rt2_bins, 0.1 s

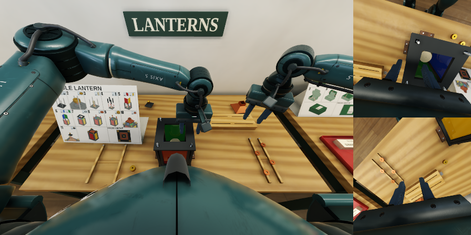R 399 -285 233, 0 0 -100, 43 90 0, 38. L 371 -50 192, 0 3 -100, 1 100 3, 52. Base. Head 0 49. Camera 108 0 565, 66 0 -75, 0 -100 0

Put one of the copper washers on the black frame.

0 129 114 112 128 128 128 162 129 132 137 128 128 128 134 128 128 128 128 128
